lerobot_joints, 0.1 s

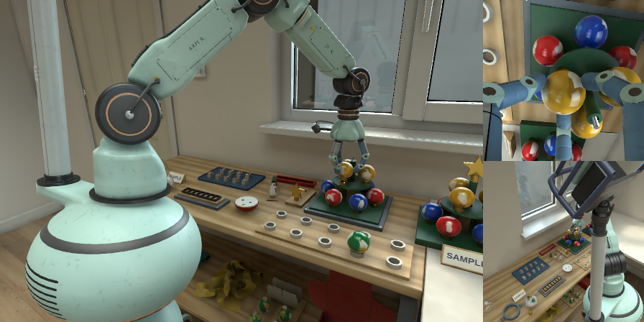R joints 35 39 86 7 48 -17, 448 -330 144, 1 0 -100, 92 -39 1, 44, tips 0 -29 147, 26 15 146, -27 16 147. Torso joints 267. Base. Camera -394 -516 450, 79 52 -32, 54 -84 -4
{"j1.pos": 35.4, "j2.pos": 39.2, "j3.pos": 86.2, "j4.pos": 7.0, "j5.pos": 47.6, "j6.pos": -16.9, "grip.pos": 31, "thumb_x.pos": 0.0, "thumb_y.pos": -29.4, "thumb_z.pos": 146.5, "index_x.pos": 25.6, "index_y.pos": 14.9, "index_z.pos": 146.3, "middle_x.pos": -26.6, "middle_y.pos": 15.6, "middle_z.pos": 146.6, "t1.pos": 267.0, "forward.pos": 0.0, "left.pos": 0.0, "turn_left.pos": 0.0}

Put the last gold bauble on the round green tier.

{"j1.pos": 35.3, "j2.pos": 39.7, "j3.pos": 86.2, "j4.pos": 7.0, "j5.pos": 47.1, "j6.pos": -16.9, "grip.pos": 21, "thumb_x.pos": 0.0, "thumb_y.pos": -15.8, "thumb_z.pos": 141.8, "index_x.pos": 9.4, "index_y.pos": 5.5, "index_z.pos": 139.0, "middle_x.pos": -8.9, "middle_y.pos": 4.7, "middle_z.pos": 139.1, "t1.pos": 267.0, "forward.pos": -0.1, "left.pos": -0.2, "turn_left.pos": 0.0}
